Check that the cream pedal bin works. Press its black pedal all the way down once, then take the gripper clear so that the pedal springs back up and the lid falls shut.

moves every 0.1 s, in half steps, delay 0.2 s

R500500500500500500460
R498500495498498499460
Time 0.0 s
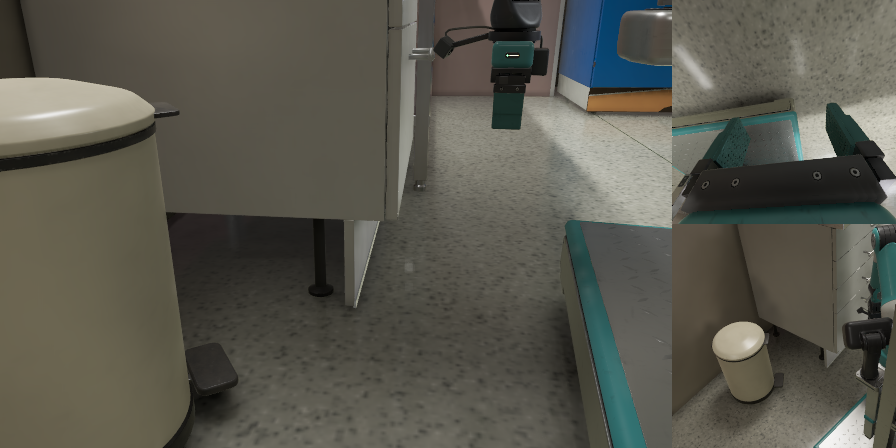C520 R560534454500600500529500596094e563406450

R494498486494496499460
R486496466488492496460
R480492447481486493460
R472486427478482491472
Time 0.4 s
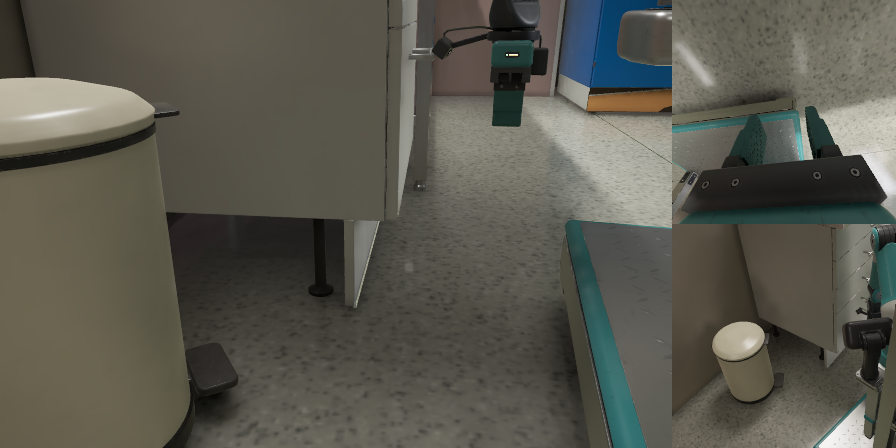C520 R559534452501600497527503596039e562406449

R464480414476478490500
R458480406479478489500
R453482404483478489500
R450486400491478491500
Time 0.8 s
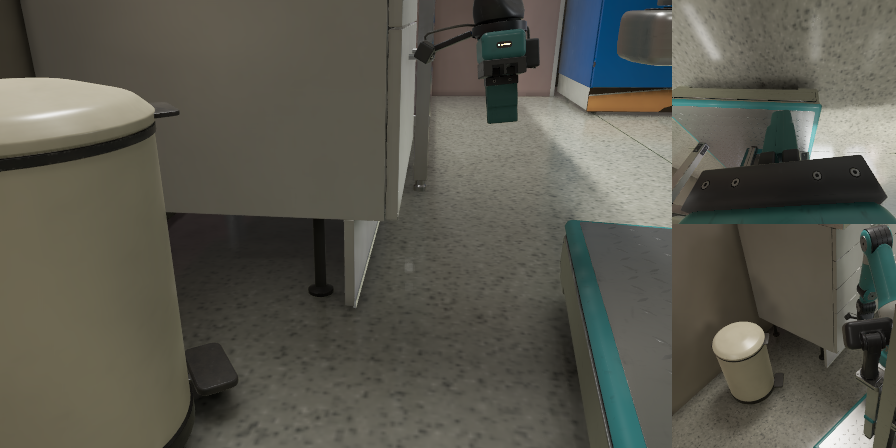C520 R553531436509598482514516598000e556404441

R450494402498478495500
R448504405500478500500
R444512408502480505500
R438520411504482513500
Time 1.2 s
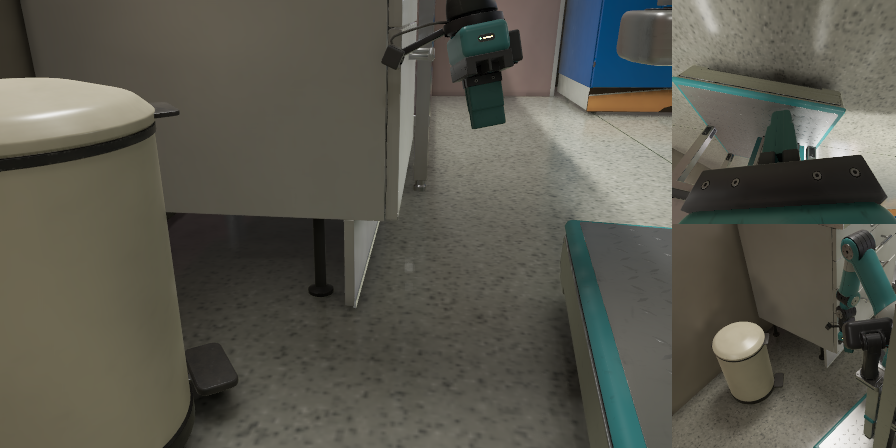C520 R543529415518596480500520598000e546403425

R430530418504486518500
R420540432503488524500
R412548443500492530500
R406552460499496533500
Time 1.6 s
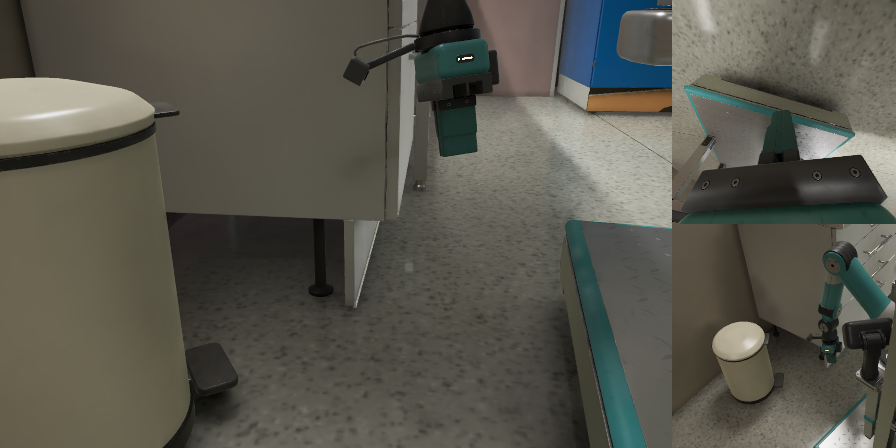C520 R529534397511598485486517598000e537406408

R401556473499498533500
R400558489498500535500
R399560499498502535500
R401560509499502536500
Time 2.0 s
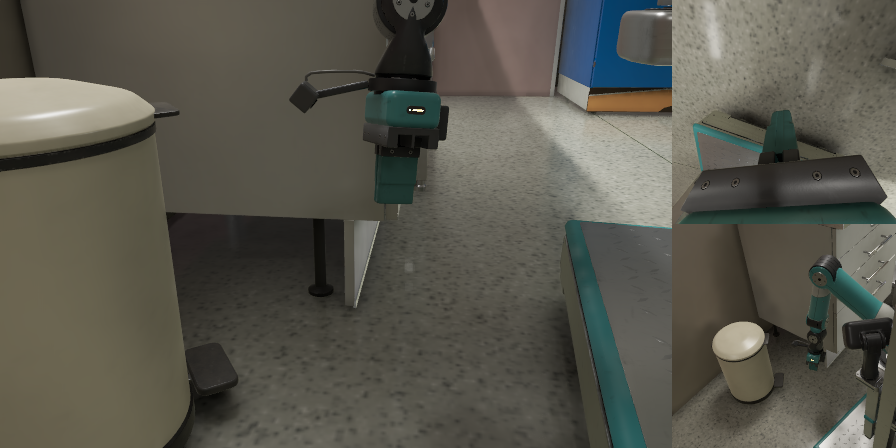C520 R509545389490598485479513597000e527417400

R402562515499502536500
R405564518499502536500
R406566521500504534500
R408568522500504534500
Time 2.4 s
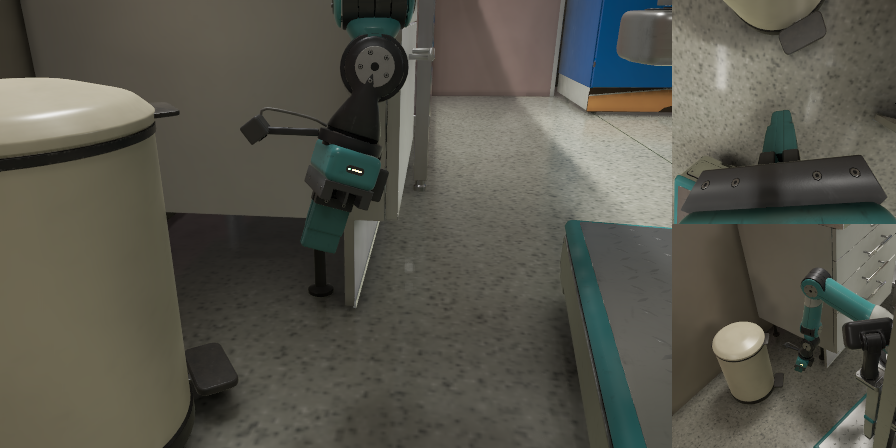C520 R489558390466593484477509597000e517432401

R413568520500502534500
R421566518501502532500
R435558513501502528500
R452540511501502521500
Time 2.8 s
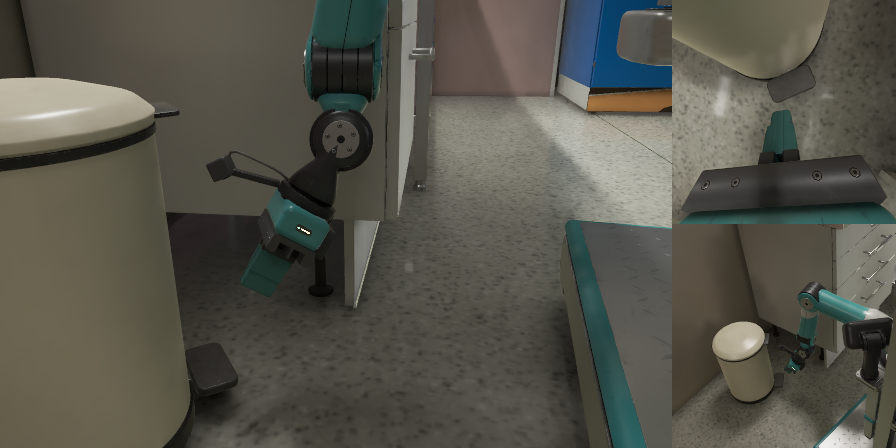C520 R471572393445582484477504597000e510451404

R470526509502502514500
R483514507500500509500
R494506503500500504500
hold
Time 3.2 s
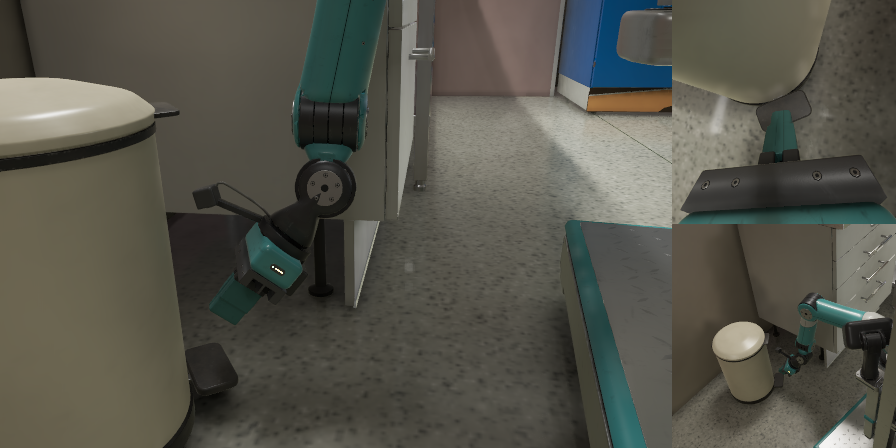C520 R462580394435574485478500597000e508465405

hold
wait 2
R496504498
R489512494
R482528491
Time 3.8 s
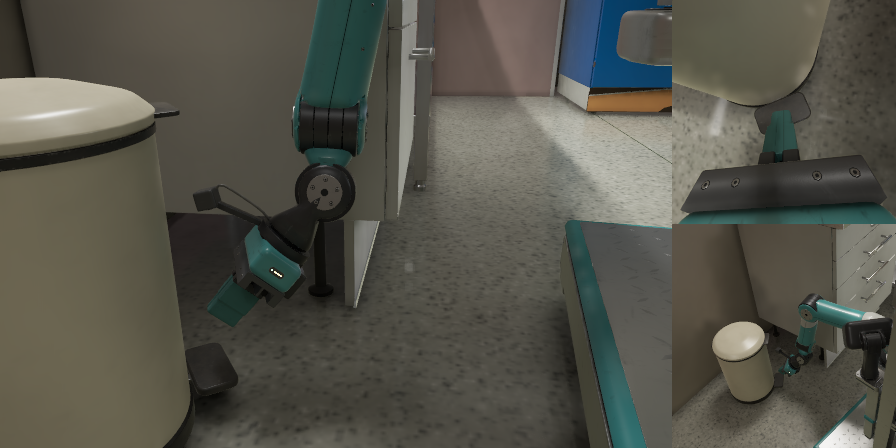C520 R461580394434574485478500597000e508467406

R480540487
R483542489
R488536492
R495530497
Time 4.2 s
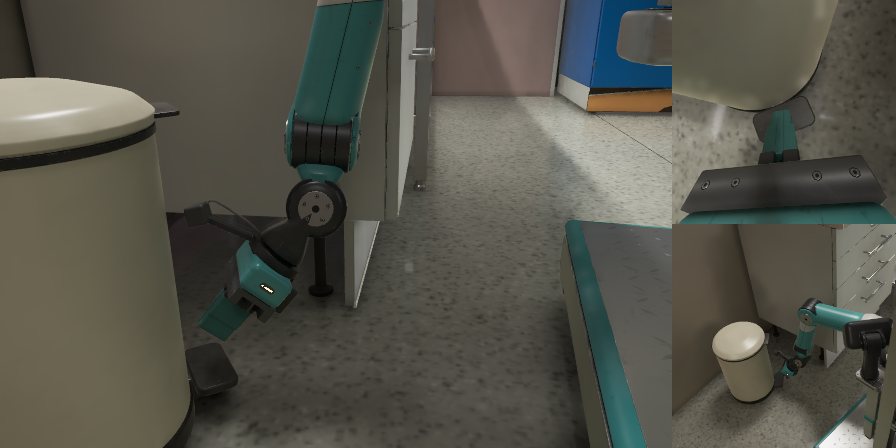C520 R458585392434574485477500597000e508473404

R498526499
R500522500
R502528501
R502534501
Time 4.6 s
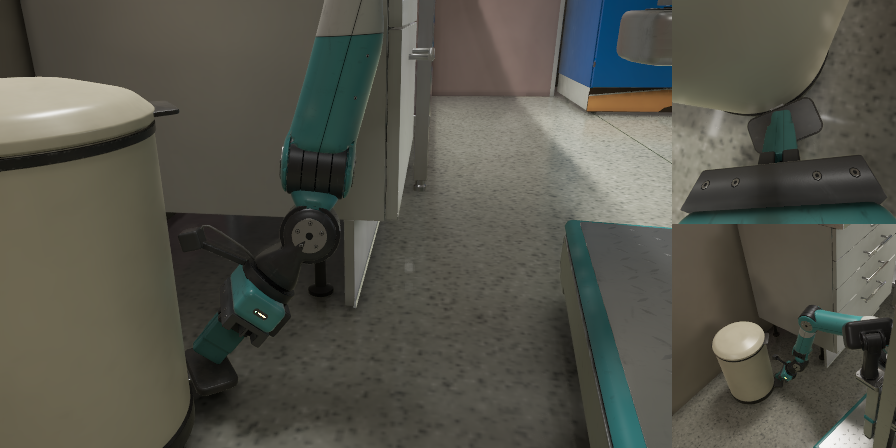C520 R456591392434574485478500597000e508479403

R500534500
R500532500
R500528500
R502522501
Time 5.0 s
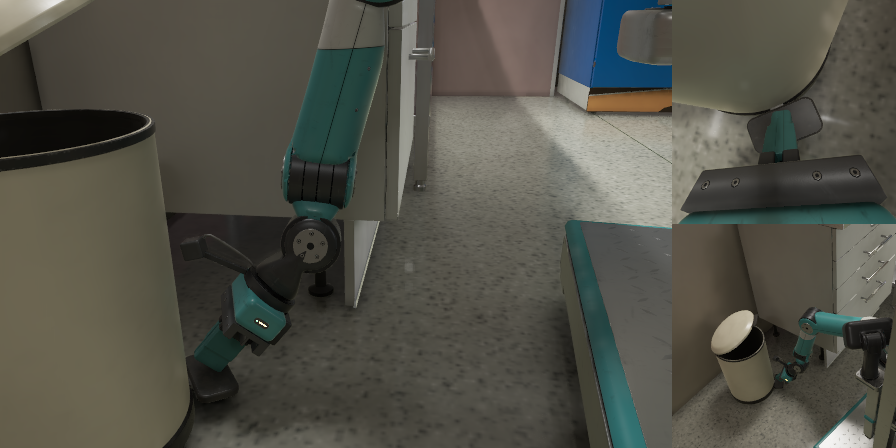C520 R456595392434573485478500597000e509483403

R502518501
R502516501
R502514501
R502514501
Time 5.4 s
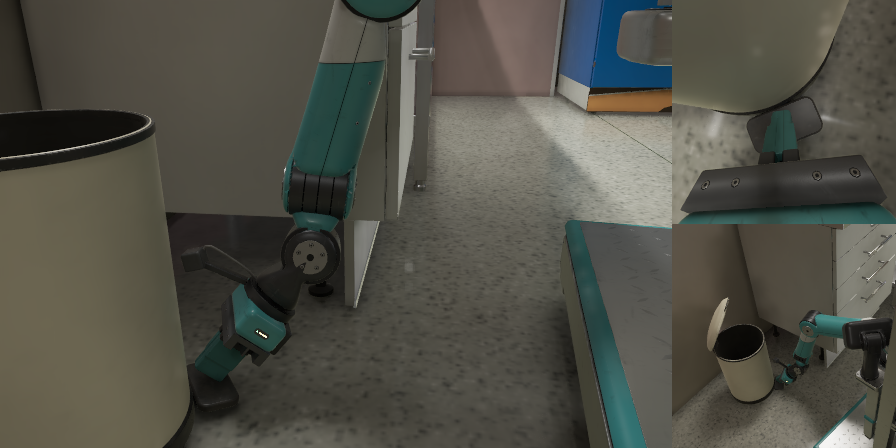C520 R456598391434573485478500597000e509486403

R502516501
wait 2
R502508501
R502498501
R504482502
R504464500
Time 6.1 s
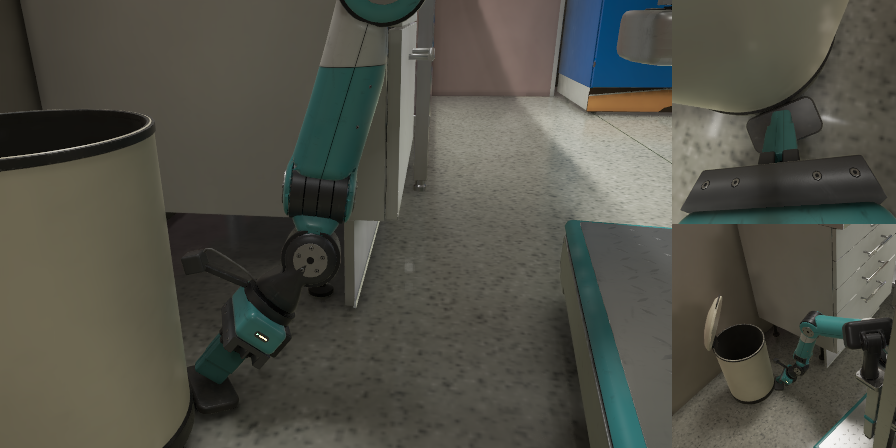C520 R456598391434573484478500597000e509487403

R504454500
R506454501
R516444504
R530434507500500500540
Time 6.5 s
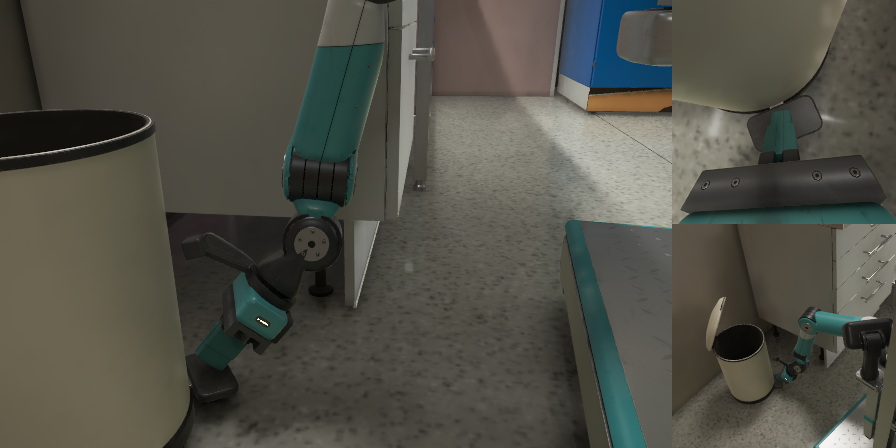C520 R457593392434574485478500597000e508480403

R546426511500500500540
R561424513500500500540
R568428513500500500540
R570436514500500500540
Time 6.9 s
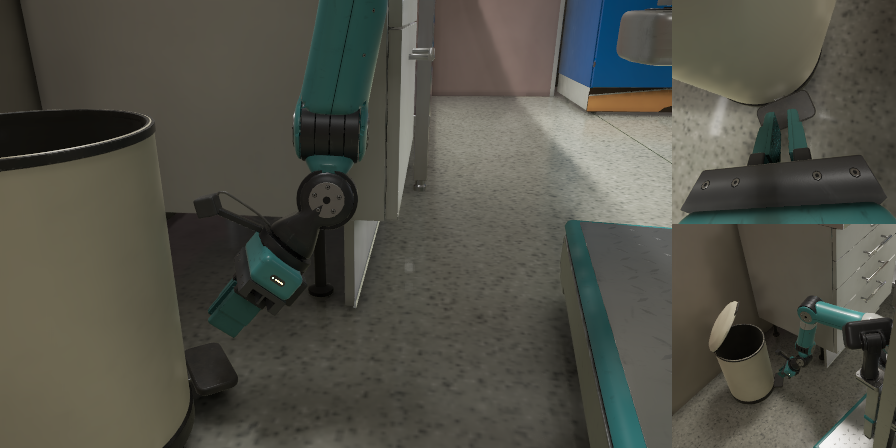C520 R463579393434574485478500597024e508466404

R562446512500500500531
R549458510
R533472506
R521484504
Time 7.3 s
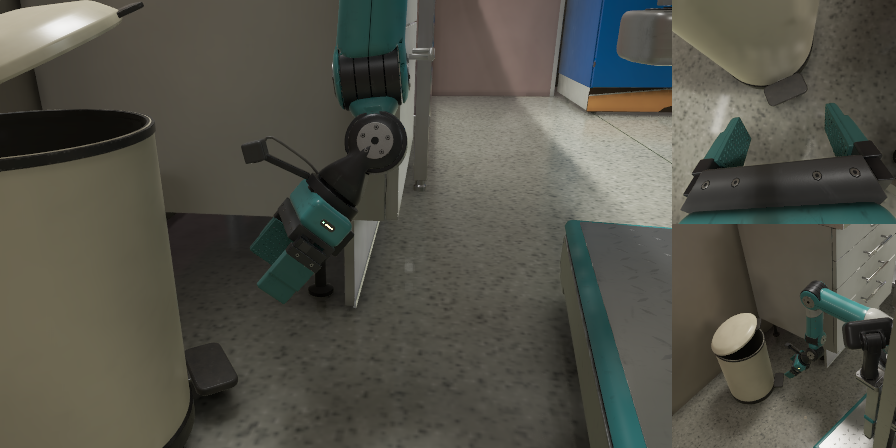C520 R477565396434574485478500597094e510452409

R510494503
hold
hold
hold
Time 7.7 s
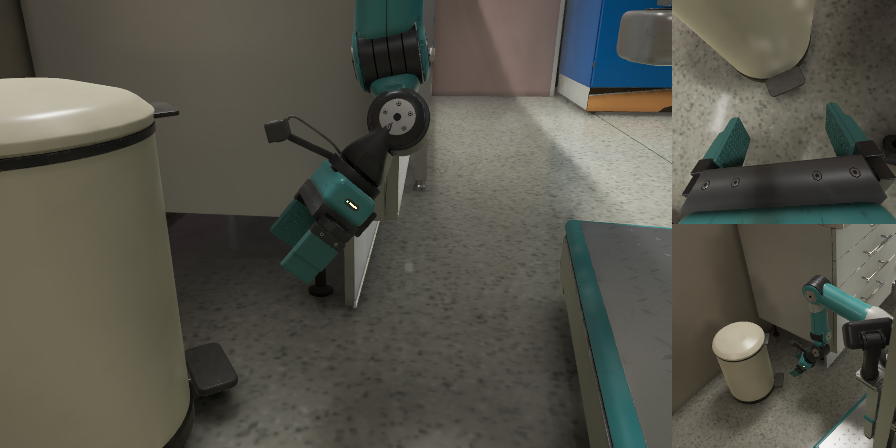C520 R482561397434574485478500597094e512448412

hold
hold
hold
hold
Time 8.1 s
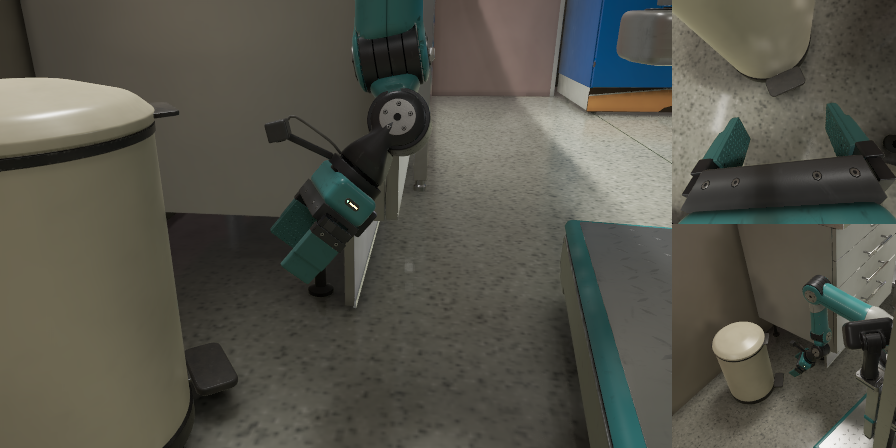C520 R482561397434574485478500597094e512448412

hold
hold
hold
hold
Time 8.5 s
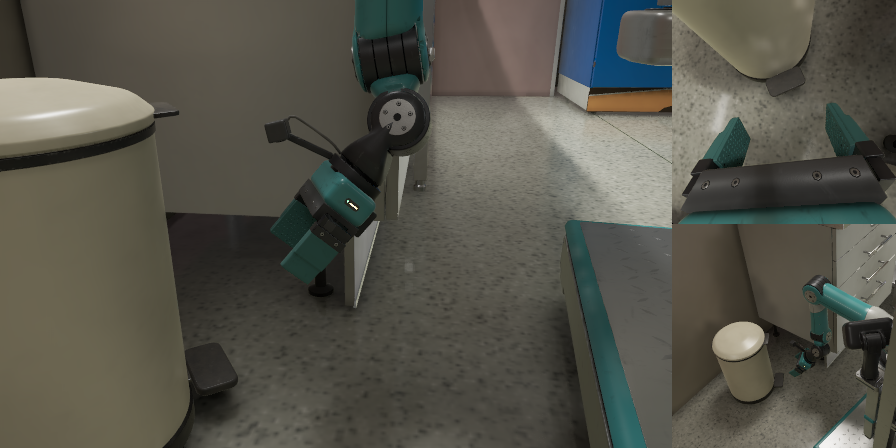C520 R482561397434574485478500597094e512448412

done
